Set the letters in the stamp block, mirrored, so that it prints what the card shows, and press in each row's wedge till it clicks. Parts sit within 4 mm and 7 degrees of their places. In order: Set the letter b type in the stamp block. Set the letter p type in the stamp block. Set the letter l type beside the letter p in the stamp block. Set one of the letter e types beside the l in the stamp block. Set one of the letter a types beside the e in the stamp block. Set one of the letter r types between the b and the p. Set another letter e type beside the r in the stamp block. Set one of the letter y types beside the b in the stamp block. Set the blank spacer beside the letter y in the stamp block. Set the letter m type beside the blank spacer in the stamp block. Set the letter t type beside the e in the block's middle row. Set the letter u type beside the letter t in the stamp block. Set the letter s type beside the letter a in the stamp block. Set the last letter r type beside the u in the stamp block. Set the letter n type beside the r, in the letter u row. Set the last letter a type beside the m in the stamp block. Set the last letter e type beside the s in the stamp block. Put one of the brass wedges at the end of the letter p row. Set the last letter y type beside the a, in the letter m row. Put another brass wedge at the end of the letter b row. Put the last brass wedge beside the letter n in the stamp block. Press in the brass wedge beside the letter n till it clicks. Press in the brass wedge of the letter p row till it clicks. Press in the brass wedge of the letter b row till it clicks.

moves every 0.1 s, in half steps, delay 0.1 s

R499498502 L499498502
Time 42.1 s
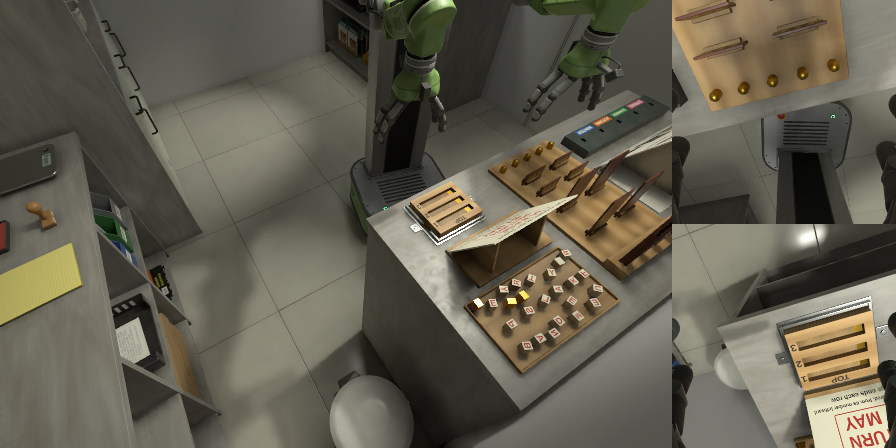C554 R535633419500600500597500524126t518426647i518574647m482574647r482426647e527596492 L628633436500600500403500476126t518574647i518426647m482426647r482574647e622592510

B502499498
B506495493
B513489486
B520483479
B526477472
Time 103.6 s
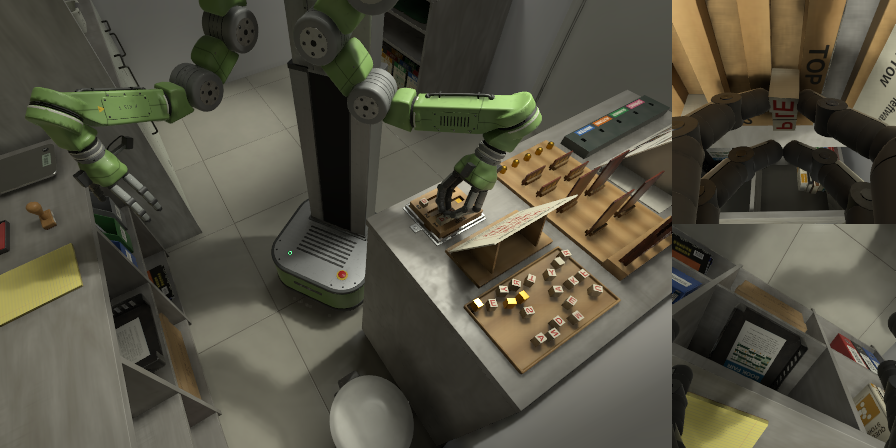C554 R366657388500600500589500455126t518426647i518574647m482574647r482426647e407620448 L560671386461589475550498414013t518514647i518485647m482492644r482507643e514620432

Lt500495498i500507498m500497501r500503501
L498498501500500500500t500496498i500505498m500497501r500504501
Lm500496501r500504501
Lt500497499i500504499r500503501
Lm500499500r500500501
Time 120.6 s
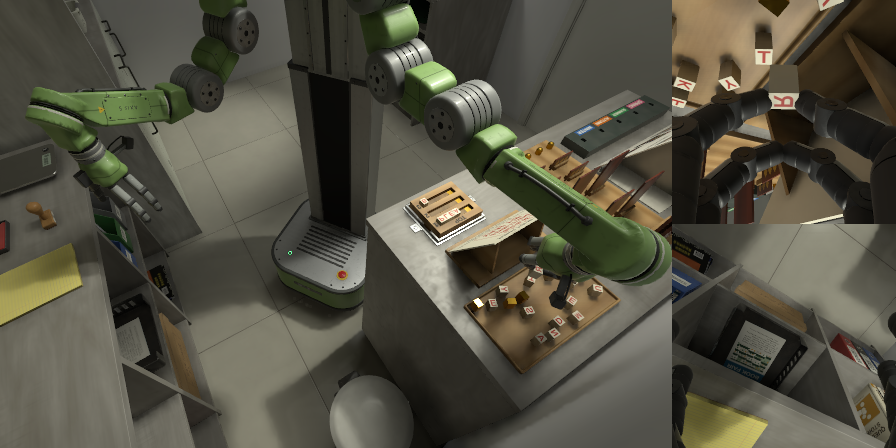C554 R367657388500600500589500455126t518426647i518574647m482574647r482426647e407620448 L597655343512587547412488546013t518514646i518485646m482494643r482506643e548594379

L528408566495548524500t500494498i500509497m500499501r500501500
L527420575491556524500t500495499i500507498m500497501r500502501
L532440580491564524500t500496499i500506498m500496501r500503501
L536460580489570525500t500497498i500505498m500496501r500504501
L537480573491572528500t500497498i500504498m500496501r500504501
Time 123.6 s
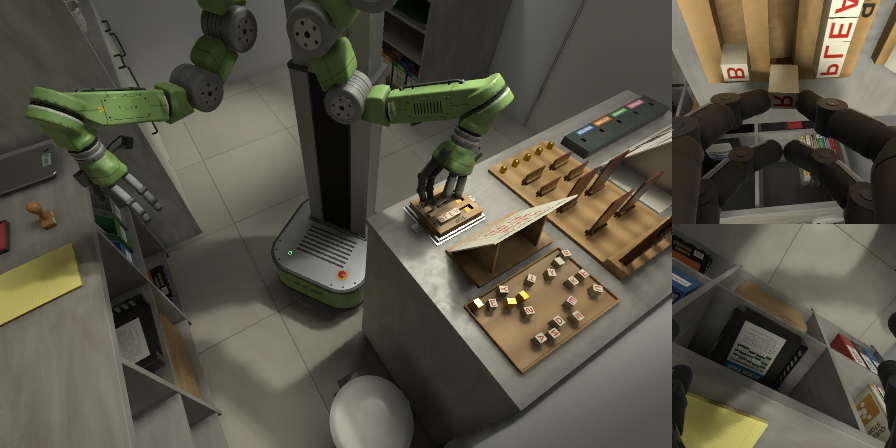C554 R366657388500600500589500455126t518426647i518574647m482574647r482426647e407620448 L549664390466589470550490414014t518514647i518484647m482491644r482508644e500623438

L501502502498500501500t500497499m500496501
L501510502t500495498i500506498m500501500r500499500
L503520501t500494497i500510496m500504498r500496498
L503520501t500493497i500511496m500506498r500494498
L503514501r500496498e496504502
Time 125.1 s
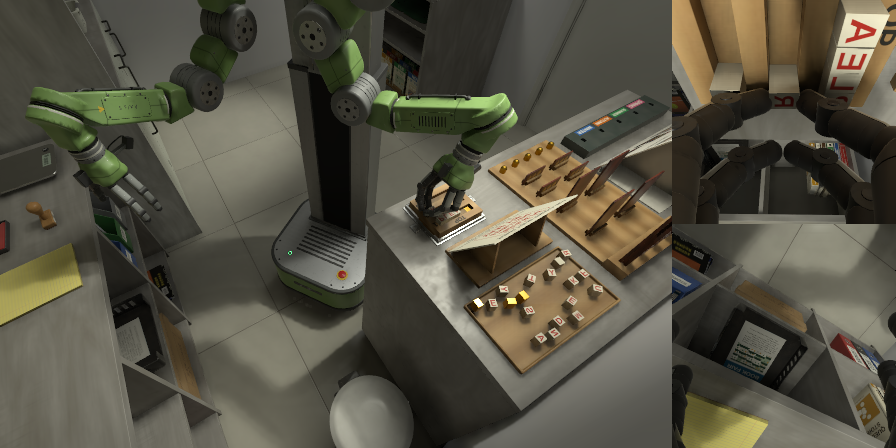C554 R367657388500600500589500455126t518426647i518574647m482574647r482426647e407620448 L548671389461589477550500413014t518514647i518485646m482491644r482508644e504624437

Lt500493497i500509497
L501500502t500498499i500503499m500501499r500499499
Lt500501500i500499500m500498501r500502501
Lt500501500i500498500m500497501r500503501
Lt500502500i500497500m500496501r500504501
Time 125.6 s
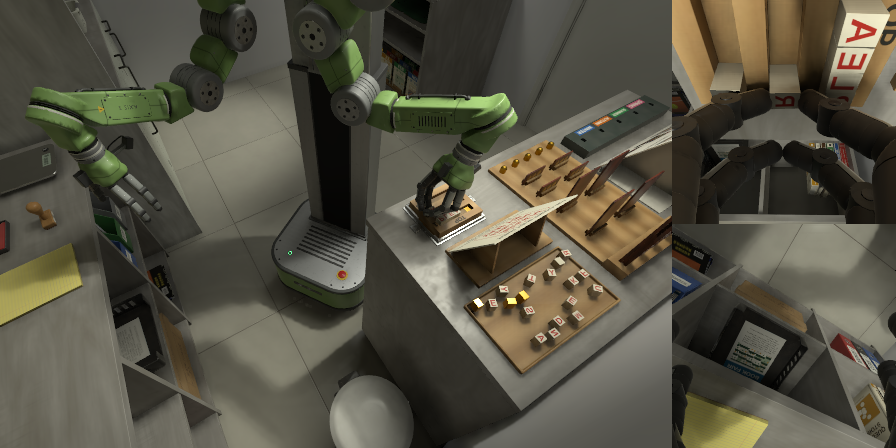C554 R366657388500600500589500455126t518426647i518574647m482574647r482426647e407620448 L548671389461589477550499413015t518516647i518485646m482491644r482508643e504624437

Lt500503500i500496500m500496500r500504500
Lt500503500
Lt500503500i500495501
L501498502t500505500i500494501m500498500r500502500
L501488502501500502500t500505501i500493501
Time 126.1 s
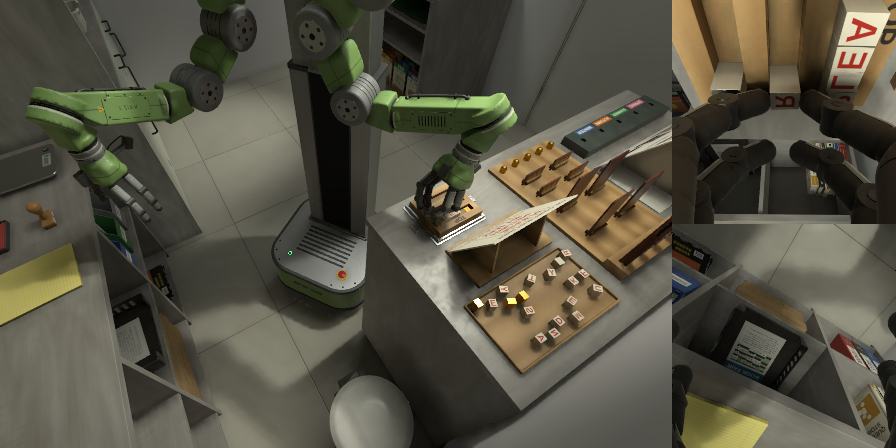C554 R366657388500600500589500455126t518426647i518574647m482574647r482426647e407620448 L548671389461589477550499413017t518517646i518484645m482487644r482512644e504624437

L503472501499498503500t500505501
L509450491496492506500
L519434478492482512500t500500501i500501500m500497501r500503501
L536430459487468524500t500498500m500496502r500505502
L555434442485456535500i500503500m500495502r500505502
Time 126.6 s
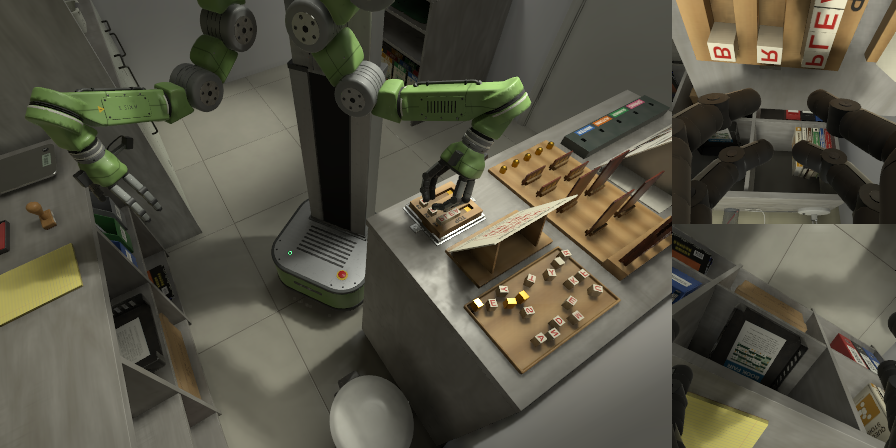C554 R366657388500600500589500455126t518426647i518574647m482574647r482426647e407620448 L551659385458585470558500419028t518522647i518478646m482485645r482515644e507617435

L569438434490452542500r500504502
L578440434497452541500e587478469
L581440437508458532500e586484468
L581438441518466520500r500501500e583482465
L571442444523474503500e569476462
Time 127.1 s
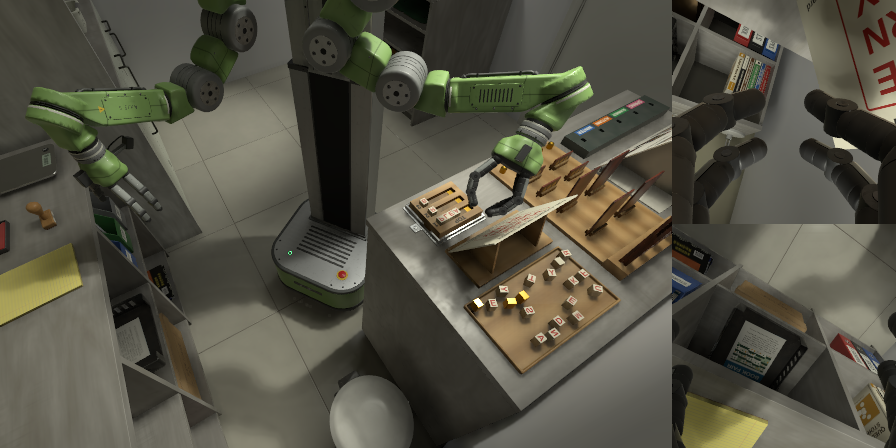C554 R367657388500600500589500455126t518426647i518574647m482574647r482426647e407620448 L570642367449570449583523449024t518520647i518480646m482481646r482519647e528608427

L558450443528482489500
L548470441532494483500
L540490438532506483500
Re500502500 L532506439532516488500e555456427
L525516438529526491500
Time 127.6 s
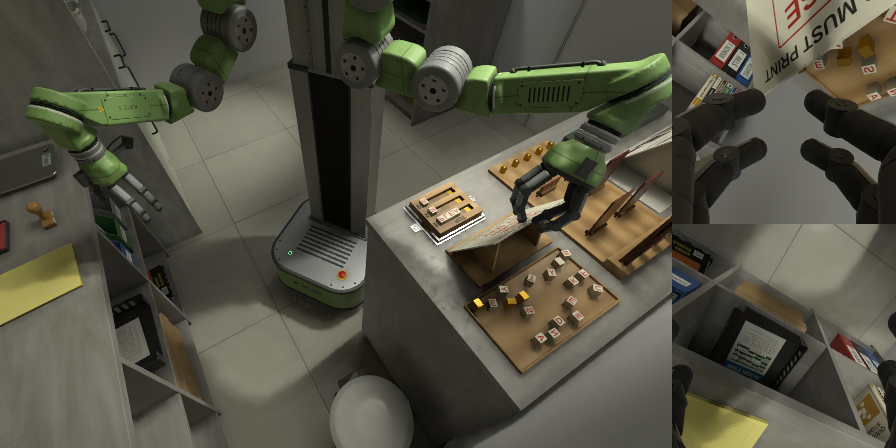C554 R367657388500600500589500455126t518426647i518574647m482574647r482426647e407620448 L584634351458585468588528461024t518520647i518480646m482481646r482520646e546599413

L512530440523538496500
Re500502500 L498544442517548499500e542470413
L481562443503560501500e526496422
L465580448487572501500
L455590459474576501500e490552458
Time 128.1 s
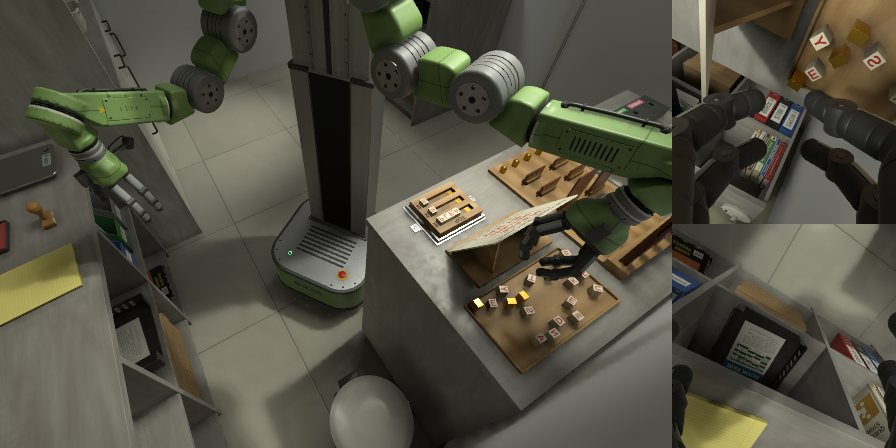C554 R367657388500600500589500455126t518426647i518574647m482574647r482426647e407621448 L584647336452588500564535431024t518520647i518480646m482481646r482520646e558590391

L451590469462574499500
L451584485457568497500
L456570496459558497500
L468550501470542496500
L479530503481526497500
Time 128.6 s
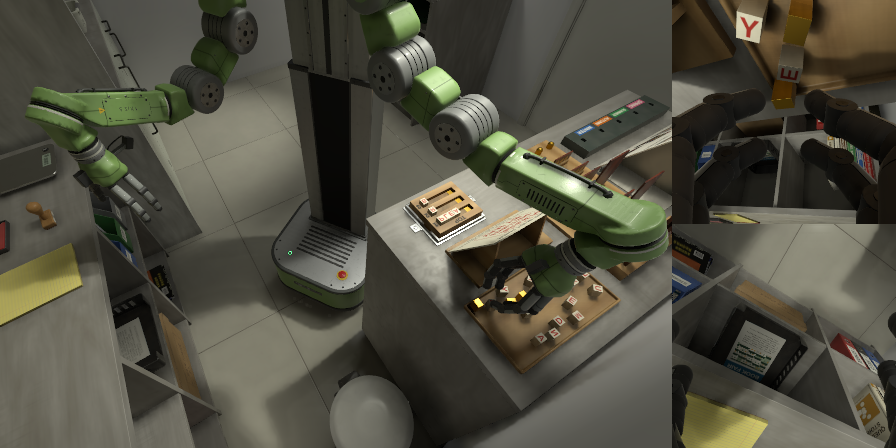C554 R367657388500600500589500455126t518426647i518574647m482574647r482426647e407621448 L572668330453588501510506401024t518520647i518480646m482481646r482520646e553608387

L490514502490512498500
hold
L499498503
hold
hold
L500506504
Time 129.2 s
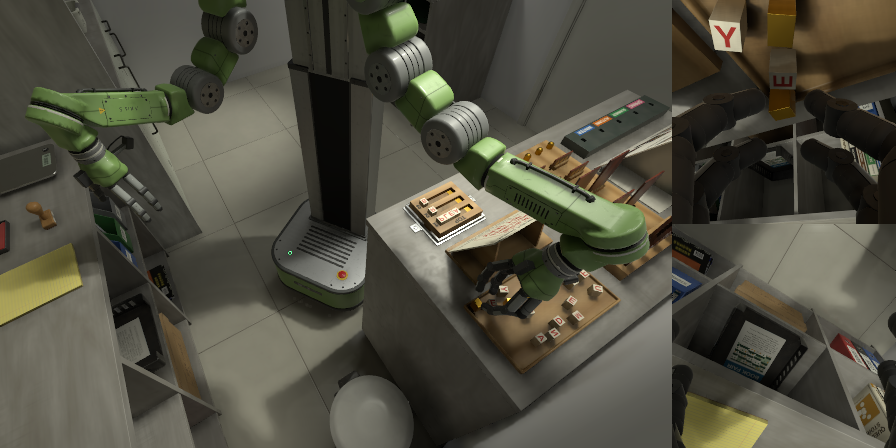C554 R367657388500600500589500455126t518426647i518574647m482574647r482426647e407621448 L571671330455589499502500400024t518520647i518480646m482481646r482520646e550613389

L502516505500498500500
L502518504
L501514502
L498508501
L499504503t500497500i500502500m500502500r500498500
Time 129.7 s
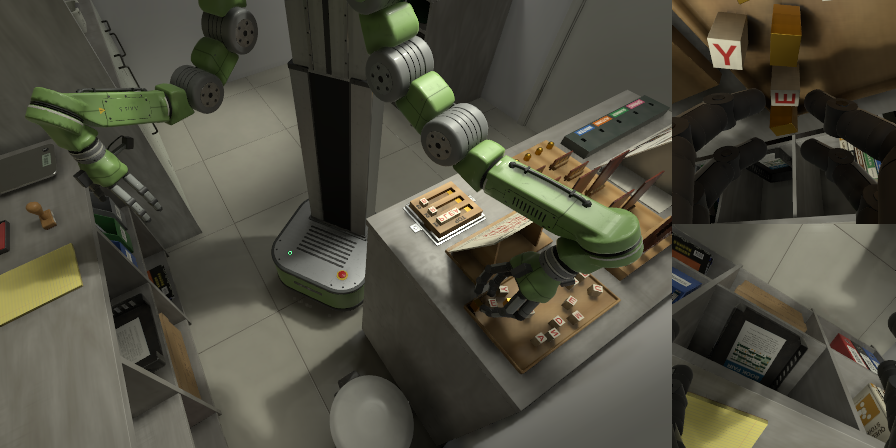C554 R367657388500600500589500455126t518426647i518574647m482574647r482426647e407621448 L571675330454589499503500400024t518520647i518480646m482481646r482520646e550614390

Lt500495500i500504500m500504500r500495500
L499498503t500495500
Li500504500m500504500r500496500
Lt500496498i500505498m500505498r500495498
Lt500490496i500514495m500513495r500487495
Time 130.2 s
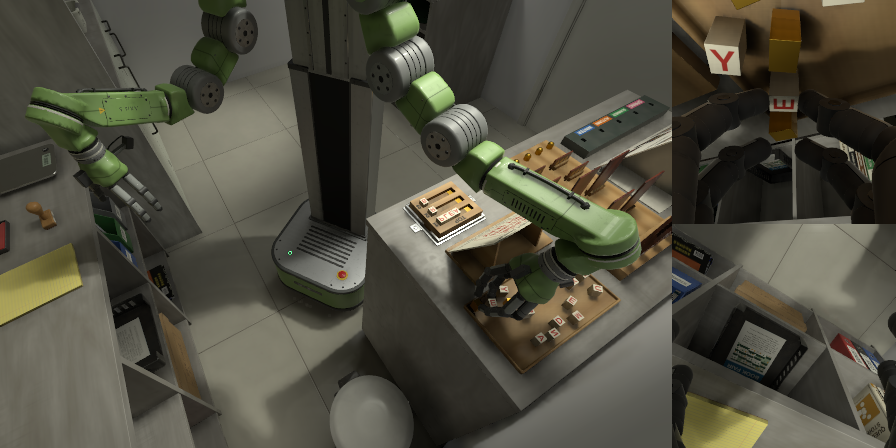C554 R367657388500600500589500455126t518426647i518574647m482574647r482426647e407621448 L571676330455589499503500400016t518515647i518483646m482485646r482515646e550614390

Lt500484493i500522490m500520491r500479490
Lt500484493i500523490m500518492r500482491
L499496503t500483493
L499484503t500485494i500520491m500511495r500489495
L501468502500498500500t500487495i500518493m500508497r500491497
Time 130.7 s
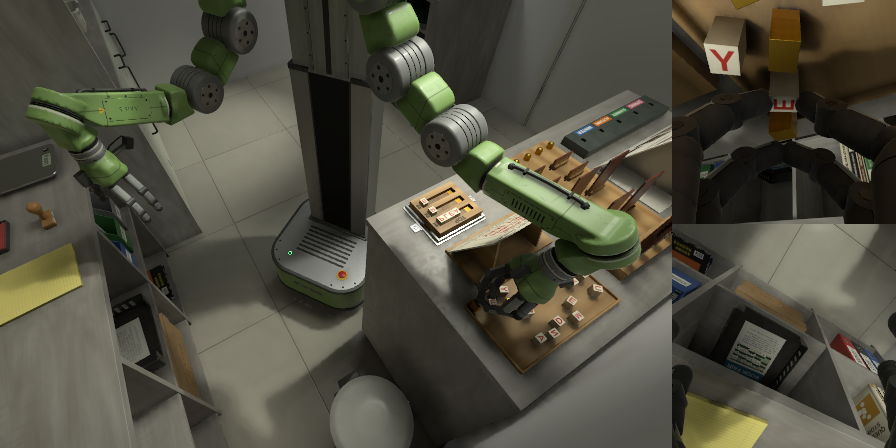C554 R367657388500600500589500455126t518426647i518574647m482574647r482426647e407621448 L571676330455589499503500400012t518513646i518485646m482495642r482506643e550614390

L503440497501498502500t500489496i500516494m500506498r500494498
L504416489503496503500t500491497i500513496m500504499r500496499
L503398481509492505500t500493498i500510497m500501500r500499500
L499390478512488508500t500495498i500507498m500499501r500501501
Re499502498 L491396491506482508500t500496498i500506498m500497501r500503501e506410493
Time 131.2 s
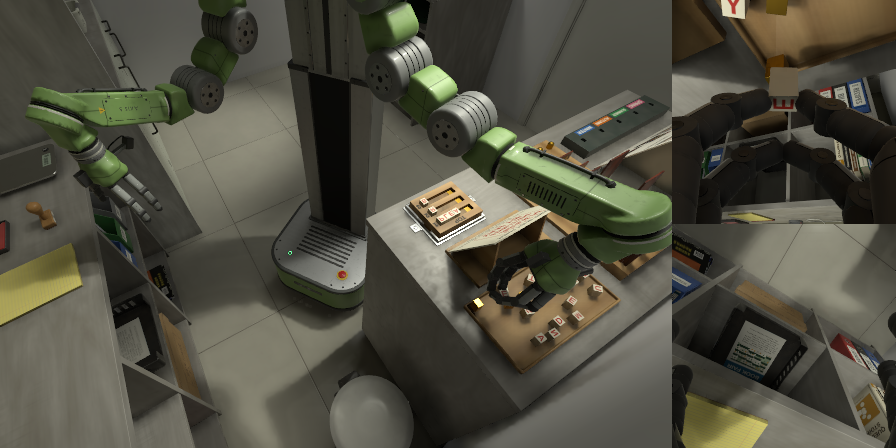C554 R367657388500600500589500455126t518426647i518574647m482574647r482426647e407621448 L572658327453588500507503400013t518514647i518485646m482493644r482506644e552604387

L480410509499480507500t500497498i500505498m500496501r500504501
L471436533488480508500t500497499i500504499m500496501r500504501
L465460549479480507500t500497499i500503499m500497501
L464480562475484509500t500496499i500505498m500500499r500500499
L465494573473486508500t500495498i500507497m500502499r500498499
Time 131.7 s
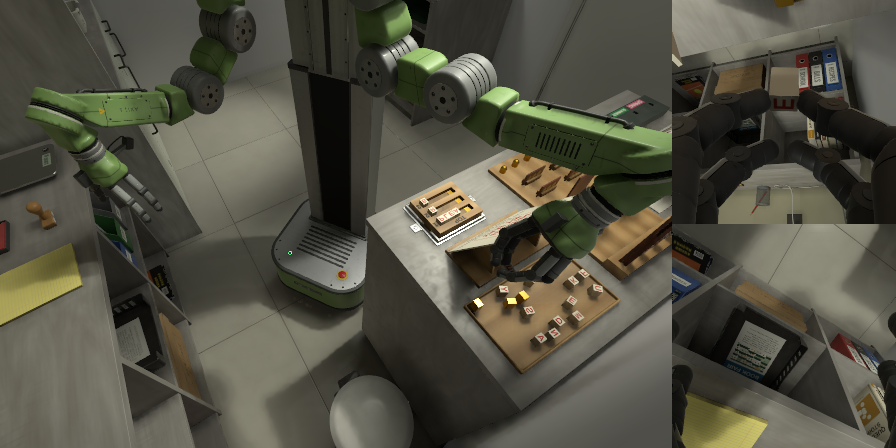C554 R367657388500600500589500455126t518426647i518574647m482574647r482426647e407621448 L566638330449585486525499403015t518515647i518484647m482489645r482511645e547593397

Re500492500 L466508579473488503500t500494498i500508497m500503499r500497499e436568592
L466516586476488500500t500492498i500510497m500505499r500495499e430570589
L469526595484490498500t500492497i500511496m500505498r500495498
L473534605492492497500t500493497i500510497m500503499r500497499
L476544607500492496500t500495497i500508497m500499500r500501500
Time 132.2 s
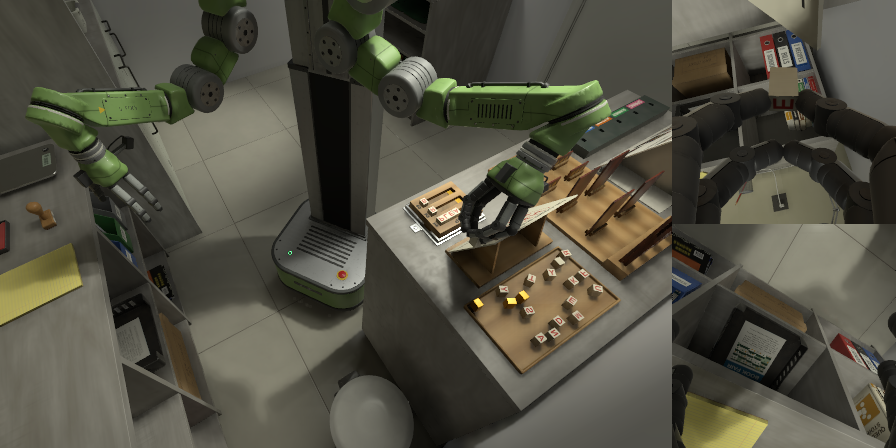C554 R367657388500600500589500455126t518426647i518574647m482574647r482426647e407621448 L557640352451578461537478410014t518514647i518484646m482493644r482507644e528607422

L482554607506490495500t500496498i500506498m500498501r500502501
L487562602512490492500t500497499i500505498m500497501r500503501
L490566599516490493500t500495499i500507498m500499501r500501501
L493564591519490494500t500494498i500509497m500502499r500498499
L495556581519490494500m500502499
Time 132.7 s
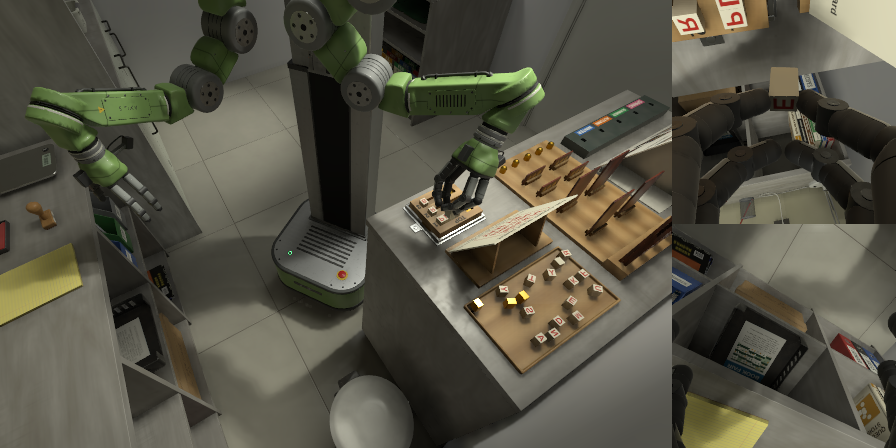C554 R366657388500600500589500455126t518426647i518574647m482574647r482426647e407621448 L553654379460583461545481413014t518514647i518484646m482491645r482509645e509613435

L497542561515492495500t500495498i500507498m500501500r500499500
L498528538510496498500t500496499i500506499m500498501r500502501
L499514518506500499500t500497499i500505499m500497501r500503501
Li500504499m500497501r500504501e499514503
L501500502t500497499m500497501
